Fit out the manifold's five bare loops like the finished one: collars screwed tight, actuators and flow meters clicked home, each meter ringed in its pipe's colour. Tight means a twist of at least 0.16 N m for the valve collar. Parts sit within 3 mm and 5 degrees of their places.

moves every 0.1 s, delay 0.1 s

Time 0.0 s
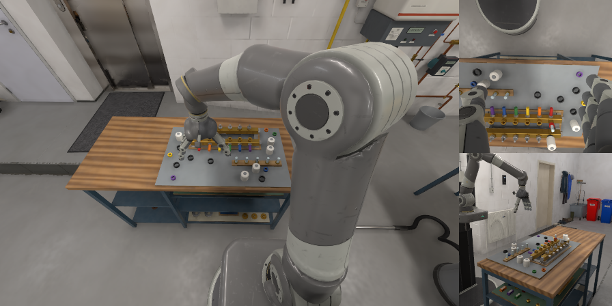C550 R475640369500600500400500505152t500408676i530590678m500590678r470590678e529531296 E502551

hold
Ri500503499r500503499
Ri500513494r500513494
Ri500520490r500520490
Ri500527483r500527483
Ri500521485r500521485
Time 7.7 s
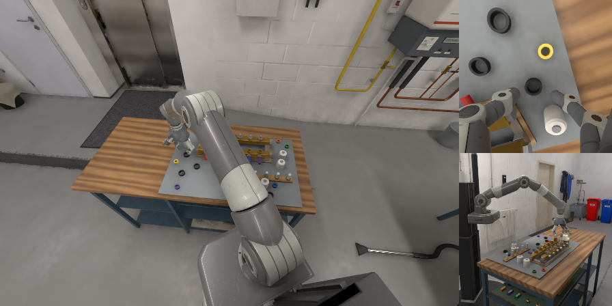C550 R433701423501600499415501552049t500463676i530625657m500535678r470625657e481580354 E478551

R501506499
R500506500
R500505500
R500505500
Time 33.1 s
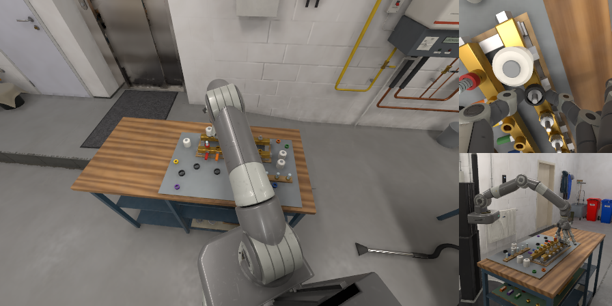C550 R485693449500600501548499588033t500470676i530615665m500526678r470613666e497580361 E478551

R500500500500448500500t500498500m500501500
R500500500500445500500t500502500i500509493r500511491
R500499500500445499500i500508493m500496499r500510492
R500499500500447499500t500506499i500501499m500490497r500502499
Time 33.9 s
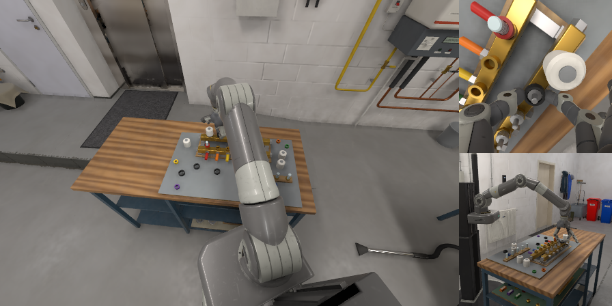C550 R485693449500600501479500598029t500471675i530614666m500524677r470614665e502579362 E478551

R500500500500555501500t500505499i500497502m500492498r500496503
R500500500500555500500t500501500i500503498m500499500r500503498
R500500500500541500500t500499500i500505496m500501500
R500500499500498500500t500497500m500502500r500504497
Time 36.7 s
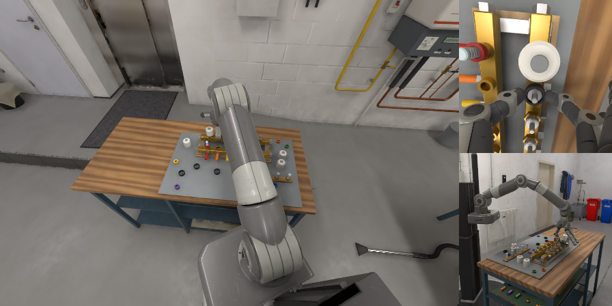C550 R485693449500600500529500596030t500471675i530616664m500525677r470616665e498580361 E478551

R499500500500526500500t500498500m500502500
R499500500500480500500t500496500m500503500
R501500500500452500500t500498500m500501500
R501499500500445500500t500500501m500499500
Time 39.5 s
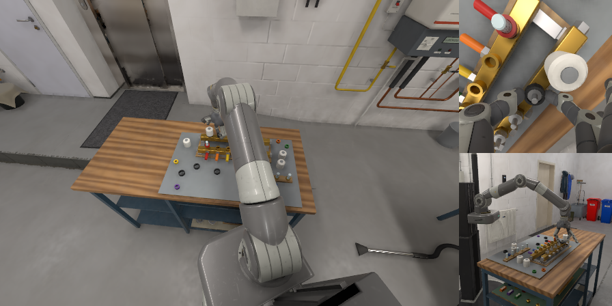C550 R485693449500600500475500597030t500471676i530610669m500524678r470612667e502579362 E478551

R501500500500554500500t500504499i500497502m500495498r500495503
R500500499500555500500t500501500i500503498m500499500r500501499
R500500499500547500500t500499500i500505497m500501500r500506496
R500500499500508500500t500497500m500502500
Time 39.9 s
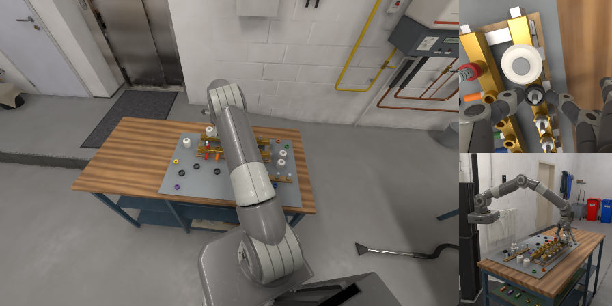C550 R485693449500600500552500585032t500471676i530609669m500526678r470610668e496580361 E478551

R500500500500466500500t500499500m500499500
R501500500500448500500t500498500m500500499
R500500500500445500500t500502500i500513489m500499500r500512490
R499499500500446500500t500503499i500513490m500496499r500511491
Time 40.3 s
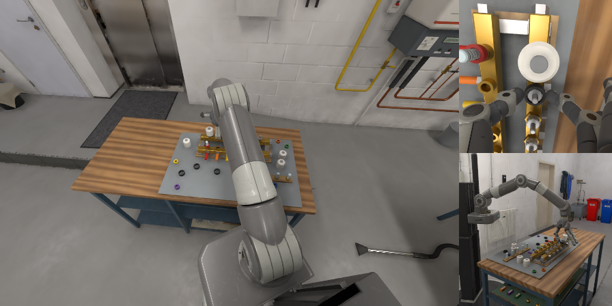C550 R485694449500600500489500599034t500469676i530614666m500527678r470615665e501579362 E478551

R500499500500447500500t500506499i500505496m500491498r500504497
R500500500500475500500t500509497i500492506m500486495r500492506
R501500500500519500500t500509498i500492506m500487496r500492506
R500500500500546500500t500509497i500492506m500487496r500492506
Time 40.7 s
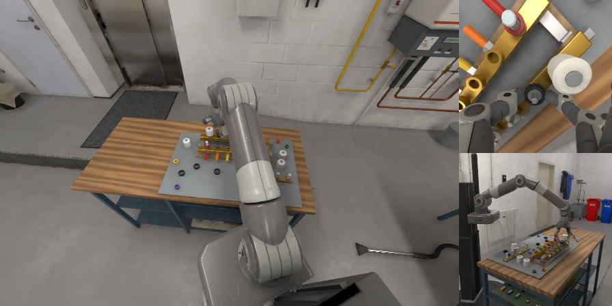C550 R485694449500600500459499591029t500471675i530615664m500524677r470615664e504579362 E478551

R500500500500554500500i500492505r500492505
R501500500500556500500t500506499i500496502m500492498r500496502
R504500500500556500500t500501500i500503498m500498500r500503498
R503500499500542500500t500498500i500506496m500501500r500506496
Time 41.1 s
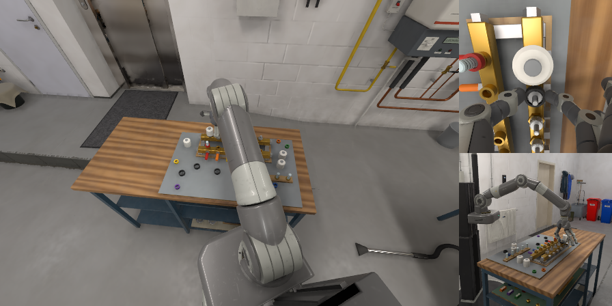C550 R485693449500600501541500591031t500471675i530610668m500525678r470610667e497580361 E478551

R500500499500499500500t500497500m500502499
R499500500500461500500t500500499m500499499
R500500501500447500500t500499500m500499499
R500500500500445500500t500503501i500510492m500501501r500510492
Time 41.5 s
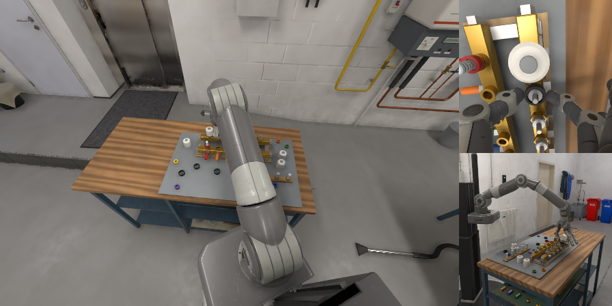C550 R485694449500600500506500600033t500470675i530615665m500526677r470615665e500579362 E478551

R499499500500446500500t500501500i500509493m500498500r500509493
R500499500500450499500t500505499i500502499m500492498r500502499
R501500500500484500500t500508498i500492506m500486496r500493506
R500500500500526500500t500508497i500492506
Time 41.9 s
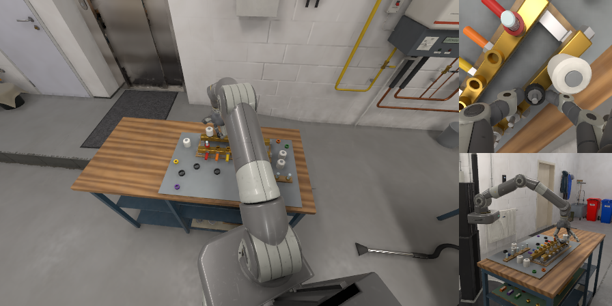C550 R485694449500600500449500586030t500471675i530619662m500525677r470620661e505579363 E478551

R500500500500549500500t500509497i500492506m500487496r500492506
R500500500500555500500i500492505m500487496r500492506
R501500500500556500500t500505499i500497502m500493498r500498501
R504500500500556500500t500499500i500504497m500499500r500504497
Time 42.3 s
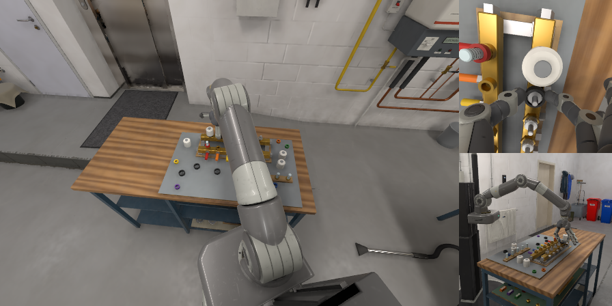C550 R485693449500600500525500597029t500472675i530610668m500525677r470611668e499580361 E478551

R502500500500534500500t500498500m500501500
R500501499500489500500t500497500m500502500
R499500500500456500500t500499500m500500499
R500500500500446500500m500500499
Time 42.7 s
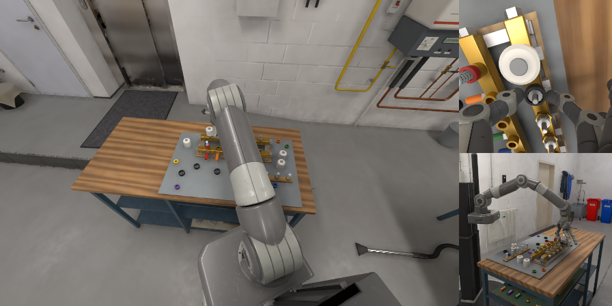C550 R485694449500600500522500597035t500469675i530615664m500527677r470616664e499580361 E478551

R500500500500445500500t500504501i500510492m500501501r500509493
R499500500500446500500m500502501
R500499500500454500500t500499500
R500499500500484500500t500502499i500500501m500494499r500499500
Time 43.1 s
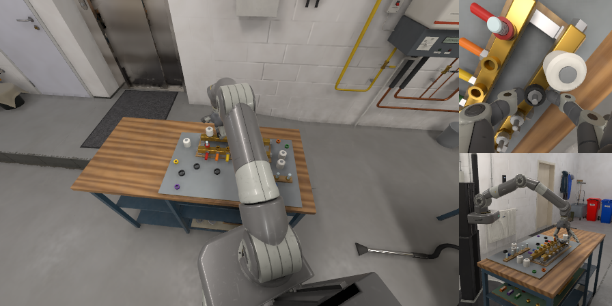C550 R485694449500600500446500584034t500470676i530624657m500528678r470624658e505579363 E478551

R500500501500516500500t500506498i500493506m500488497r500495504
R500500500500530500500t500509497m500486496r500492506
R500500500500530500500i500490508m500489496r500492506
R500499500500519500500t500510497i500494504m500487496r500492506
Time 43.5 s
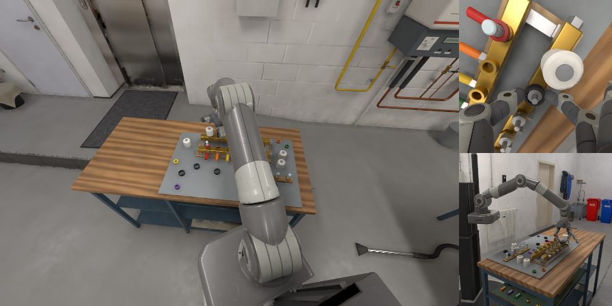C550 R485694449500600500476500597030t500471675i530613667m500524677r470616664e502579362 E478551

Ri500496503r500492505
Ri500499501r500492505
Ri500501499r500492505
R500500500500501500500t500513497i500501499m500483495r500492505
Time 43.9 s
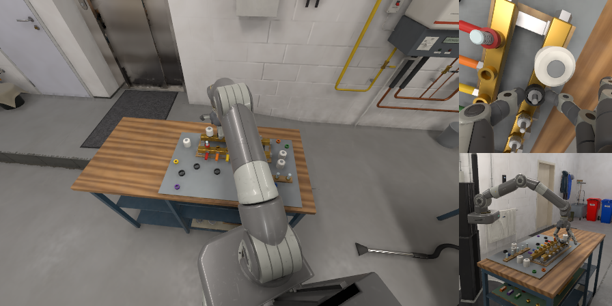C550 R485694449500600500481500598030t500471675i530608670m500524677r470606670e502579362 E478551

R500500500500505500500t500520493m500473489r500493504
R500500500500509500500t500522492i500497501m500469487r500493504
R501500500500515500500i500496503r500494503
R501499500500520500500t500520493i500494503m500471488
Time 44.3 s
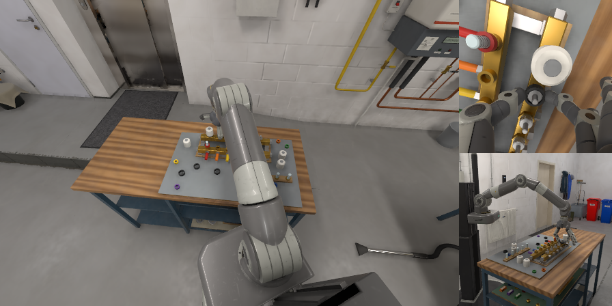C550 R485694449500600500495500600028t500472675i530606671m500524677r470598675e501579362 E478551

R501499500500522500500m500472488r500497501
R501500500500520500500t500519493i500499500m500473489
R502500500500513500500t500518494i500497502
Rt500517494i500495502m500474490
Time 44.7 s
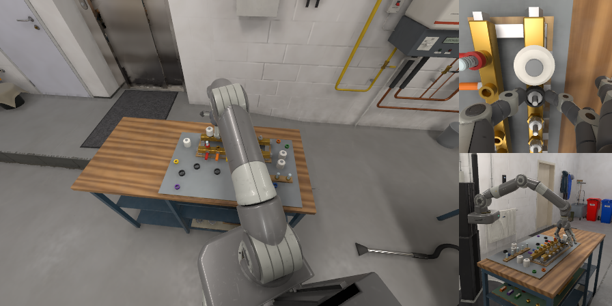C550 R485694449500600501521500598028t500473675i530602673m500524677r470595676e499580361 E478551

Ri500496502
Rm500475490
Rt500515495i500497501m500477491
R501499499t500512496i500497501m500481493
R500499499t500508498i500499500m500487496
R500500499t500503499i500502499m500495499
Rt500499500i500503499m500501500
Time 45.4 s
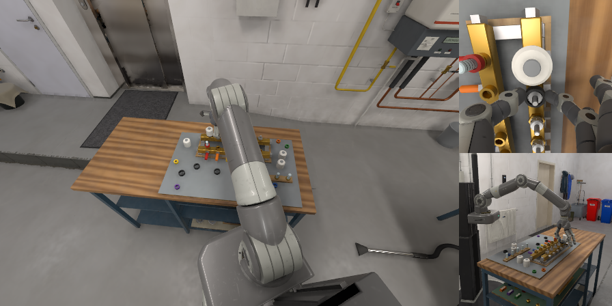C550 R484693449500600501522499598030t500472675i530596676m500525678r470595676e499580361 E478551

Rt500498500m500501500
R500500500t500497500m500502500
R500500500t500496500m500503500
Rt500494500i500513493m500505500r500514493
Rt500496500i500516490r500520489
Rt500499500i500519487m500501500r500519488
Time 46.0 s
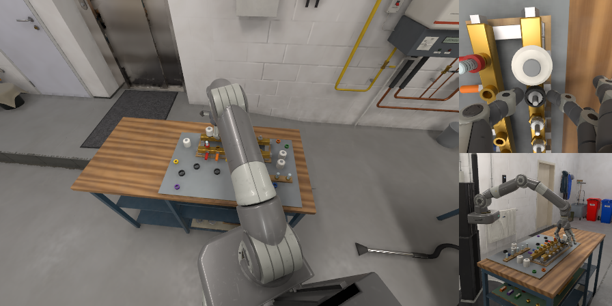C550 R484694449500600501522500598040t500467676i530606671m500530678r470603672e498580361 E478551

R501500500500496500500i500514489m500501500r500516489
R503501500499490500500i500511491m500499500r500512490
R504501500499486500500t500504500m500495500
R502500500500484500500t500504500
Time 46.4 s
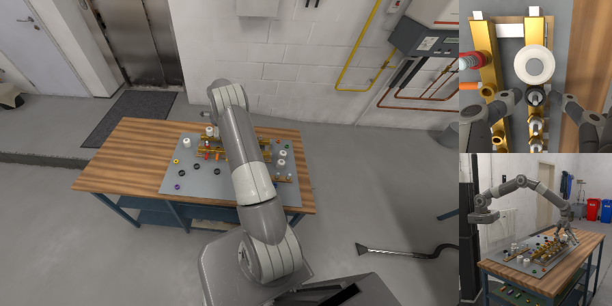C550 R485694449500600500512500599041t500467676i530623658m500531678r470622659e500580362 E478551

R500499499500488500500t500504500m500495500
Rt500504500m500497500r500501500
R500500500500508500500t500502500i500499501m500495499r500499501
R500500500500520500500t500505499i500495504m500490497r500495505
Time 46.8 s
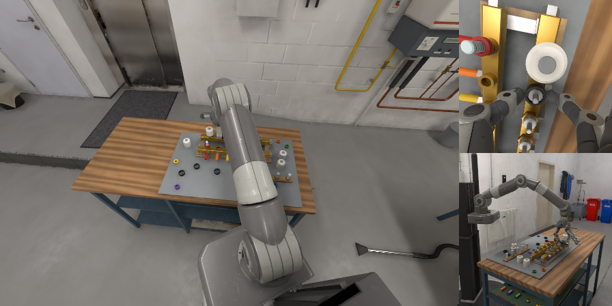C550 R485694449500600500500500600033t500471676i530625657m500527678r470625656e500580362 E478551

R500500500500527500500t500508497i500493506m500485495r500493506e496501499
R500500500500529500500i500492506r500493506
R501500500500521499500t500509497i500492506m500485495r500492506
R500500500500509500500i500492506m500486496r500492506
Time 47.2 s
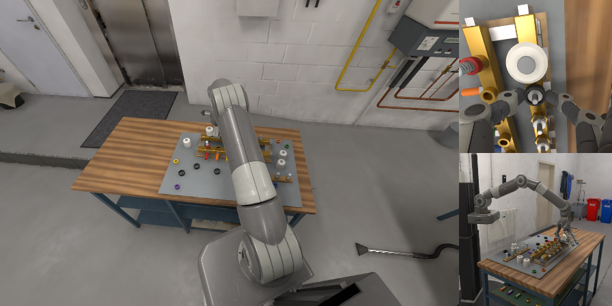C550 R485694449500600500538500593029t500472675i530617664m500524678r470618663e498580361 E478551

Ri500492505r500492506
Ri500492505r500492505
Ri500492505r500492505
R500500500500503500500t500517495i500492505m500475491r500496502
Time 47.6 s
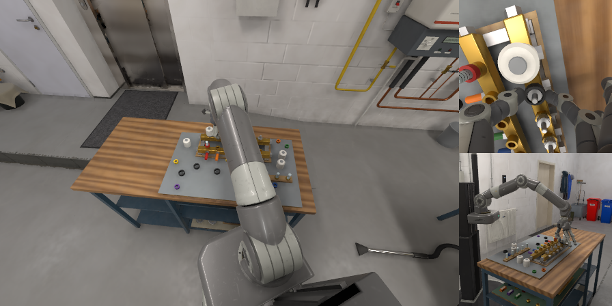C550 R485694449500600500541500591029t500472675i530607670m500524678r470607670e498580361 E478551

R500500500500507500500t500525491m500463483r500496502
R500500499500513500500t500526490i500496502m500463482r500496502
R500500499500519500500i500497501m500462482r500495503
R499500500500522500500i500497501r500495503
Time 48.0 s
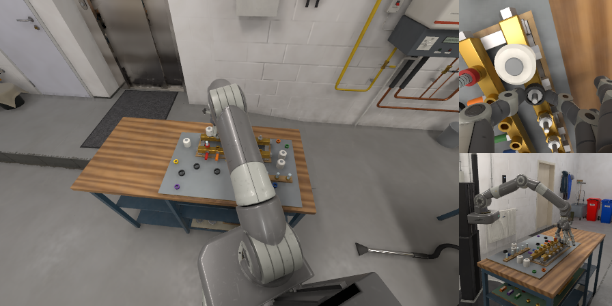C550 R486694448500600500553500585028t500472675i530600674m500524677r470602673e497580361 E478551

R497499501500522500500i500497501m500463482r500496502
R497499502500516500500t500525490i500497501m500464483
R497500503500508500500
Rt500524491m500465484r500498500
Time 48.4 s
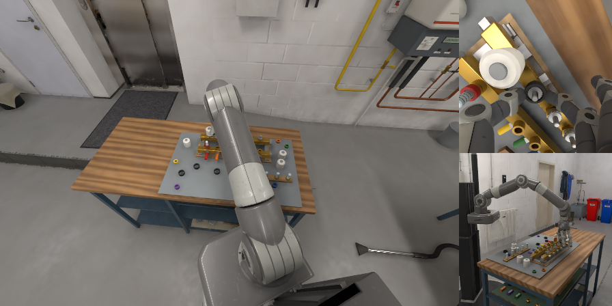C550 R486694448500600500573500569027t500473675i530596676m500523677r470597676e495580361 E478551

hold
hold
R499500501t500521492m500469486r500499501
R499500500t500518494m500473489
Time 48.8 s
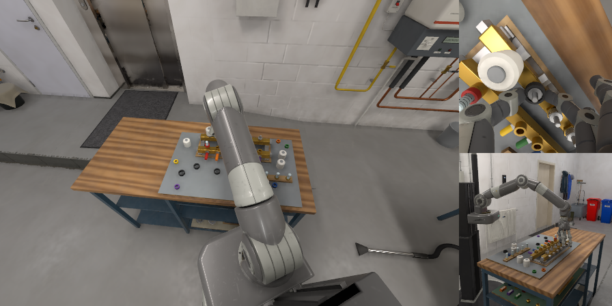C550 R486694448500600500574500568027t500472675i530595676m500523677r470595676e495580361 E478551

R500500500t500509498m500487496r500499500
Rt500499500m500499500r500500499
Rt500499500m500501500r500501499
Rt500498500m500502500
Rt500497500m500503500
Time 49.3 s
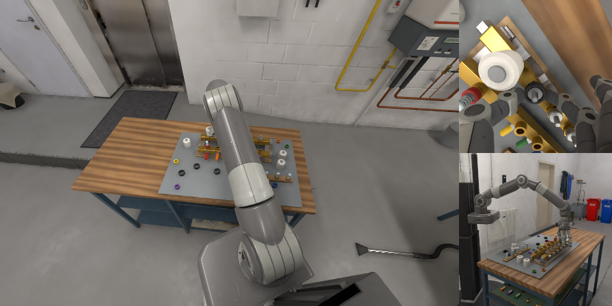C550 R486694448500600500574500568033t500470676i530595676m500526678r470595676e495580360 E478551

Rt500494500i500510495m500506500r500510495
Ri500517491m500506500r500516492
R500500500500493500500t500499500i500517490m500503500r500521487
R499500501500472500500i500516489r500518488
R499499501501453500500t500505500i500515489m500495500r500514489
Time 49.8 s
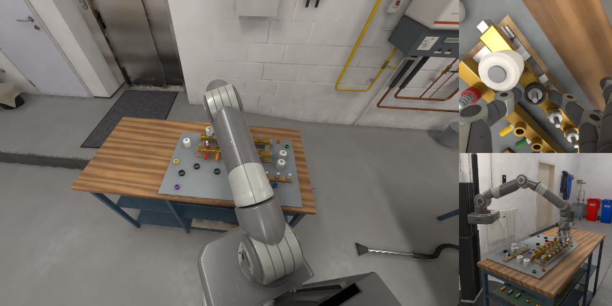C550 R486694448500600500567500575043t500466676i530612667m500532678r470614665e496580361 E478551

R499499501500446500500
R500499500500453500500t500505500m500495500
R500500500500474500500t500501500m500499500
R500500500500496500500t500503500i500499501m500495499r500499501
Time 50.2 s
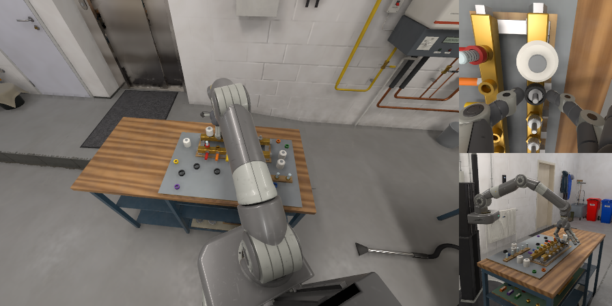C550 R485694448500600500501500600034t500470676i530625657m500527678r470624657e501579362 E478551

R500500500500514500500t500506498i500496503m500489497r500495505
R500500500500525500500t500509497i500492507m500485495r500493506
R500500500500529500500i500492506r500492506
R499500500500525500500t500510498i500492506m500487496r500492506
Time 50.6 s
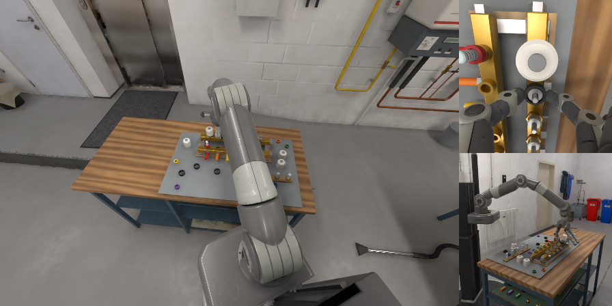C550 R485694449500600500525500597030t500472675i530619662m500525677r470619662e499580361 E478551

R500500500500514500500t500509498i500492506r500492506
Ri500492505r500492505
Ri500492505r500492505
Ri500493504r500492505
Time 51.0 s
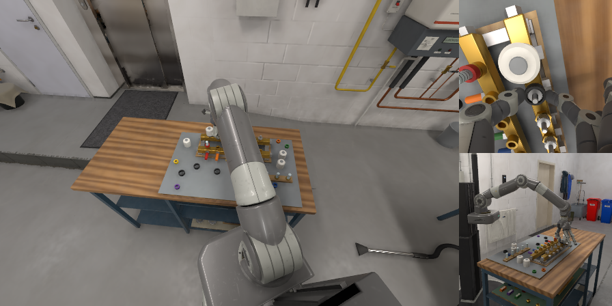C550 R485694449500600500541500591029t500472675i530608670m500525677r470609669e498580361 E478551

R500500500500502500500t500513496i500494503m500480493r500492505
R500500500500506500500t500522492m500468486r500494503
R500500500500510500500t500526489i500495502m500463482
R500500500500516500500i500494503m500462482r500497501
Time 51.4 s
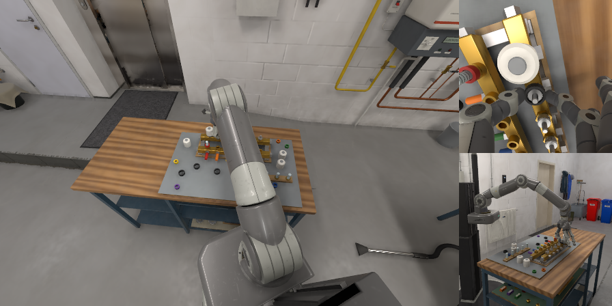C550 R485694449500600500546500589028t500473675i530601673m500524677r470600674e497580361 E478551

R500500500500522500500r500496502
R499499501500523500500
R498499502500519500500t500525490i500498501r500497501
R497499503501511500500m500464483
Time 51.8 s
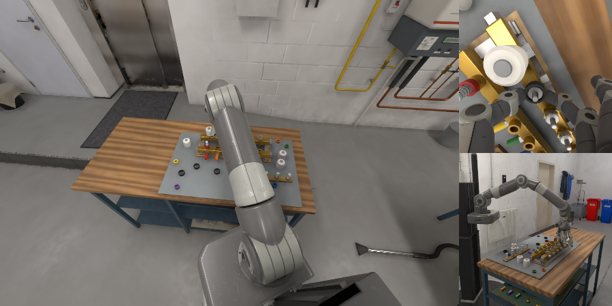C550 R486694448500600500569500572027t500473675i530596676m500523677r470596676e495580361 E478551

hold
hold
R499500501
R500500500t500518494m500474490
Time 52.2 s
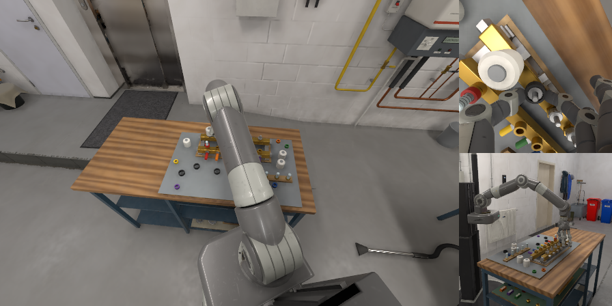C550 R486694448501600500573499568027t500473675i530595676m500523677r470595676e494580360 E478551

R500500500t500506498m500491497
Rt500499500m500501500
Rt500498500m500501500
Rt500497500m500502500
Rt500496500m500503500
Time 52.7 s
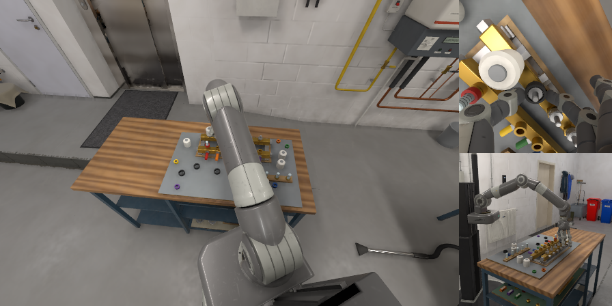C550 R486694448500600501574499568033t500470675i530595676m500526678r470595676e495580360 E478551

Rt500494500i500514492m500506500r500514493
Rt500496500i500517491r500517491
Rt500499500i500516490m500502500r500516490
R500493500t500497500i500516489m500504500r500516489
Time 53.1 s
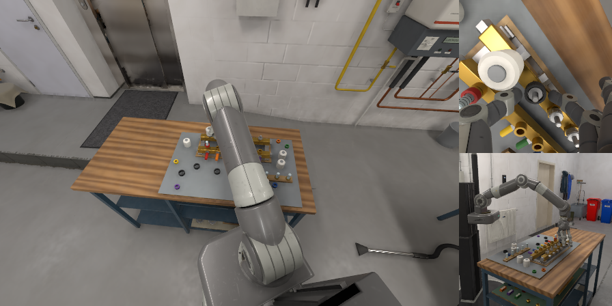C550 R486694448500600501574499568043t500466675i530611668m500532678r470610668e495580360 E478551

R500483500i500513490r500512491
R496468496500498500500r500509493
R491455489499494501500i500503497
R480459477499486500500i500503497
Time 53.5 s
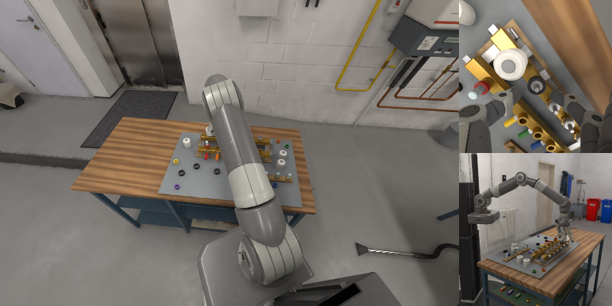C550 R484681446500600500571500570048t500463675i530622660m500535678r470623658e495572356 E478551

R468476465499477500500r500501499
R461494457499472500500i500504496
R459503455499471500500
R460508456499471500500
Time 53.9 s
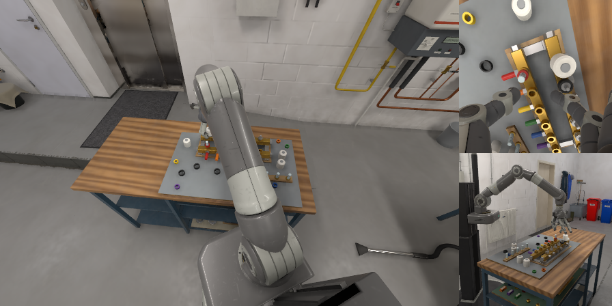C550 R468676429499600500538500592049t500463675i530622660m500535678r470624657e492560345 E478551

R461511456499472500500i500503497
R461514456499472500500
R461516456499472500500
R461518457499473500500i500503497
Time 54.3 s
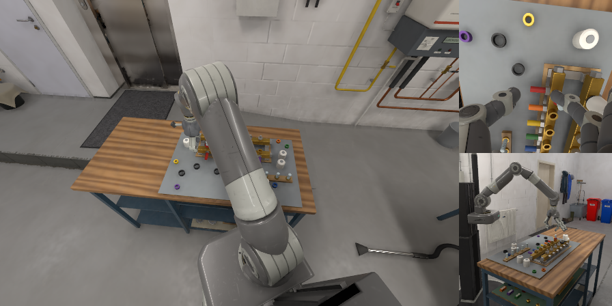C550 R451682409500600499495501600049t500463675i530621660m500535678r470624657e487555338 E478551

R462520458499473500500
R465526461499475500500
R469533466500478500500i500503497
R479534477500485500500
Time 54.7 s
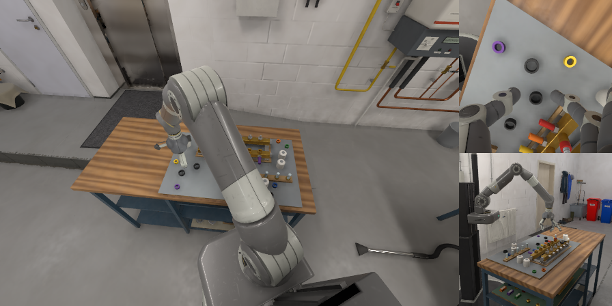C550 R435693393501600499458501591049t500463675i530619662m500535678r470624657e480558336 E478551

R490529489i500503497
R499518498500499501500i500503497
R501507500i500506494
hold
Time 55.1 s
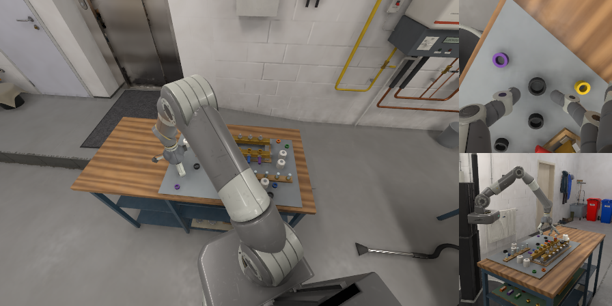C550 R433702389500600499453501588049t500463675i530618663m500535678r470624657e477562338 E478551

hold
R500502501
R500511502
R499520503500499499500t500502500m500497500
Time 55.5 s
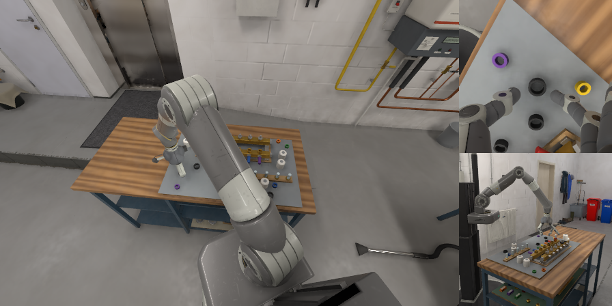C550 R432704390500600499453501588049t500463675i530619662m500535678r470624657e476563339 E478551

R499519502t500504500i500505496m500493499r500499501
R499513501500500500500t500502500i500506495m500497500r500501500
Rt500510500m500491500
R501502499m500497501
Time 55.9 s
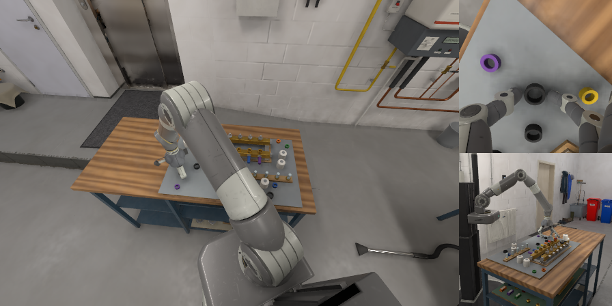C550 R432709391501600499452502588039t500467675i530623658m500530677r470625657e474567341 E478551

Rt500504500m500496500
Rm500499500
R501500499t500506498i500498501m500488497r500499501
R501498499t500513496i500495505m500478493r500495504
R501492499t500518493i500493506m500472489r500491507
